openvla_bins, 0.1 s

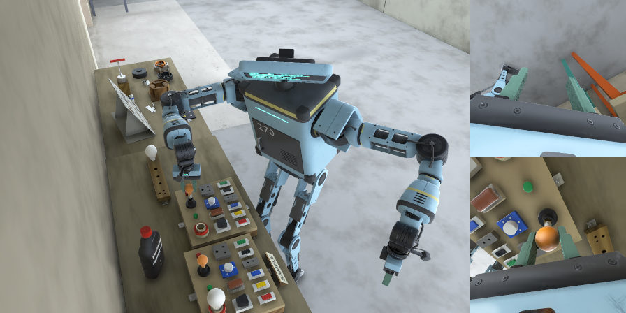R -196 139 1597, 2 78 63, -100 4 -1, 36. L 540 411 1304, 3 78 62, -51 55 -67, 68. Base. Camera 1258, -2 -78 -63

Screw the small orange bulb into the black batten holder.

128 131 130 128 128 128 73 128 128 128 128 128 128 158 128 128 128
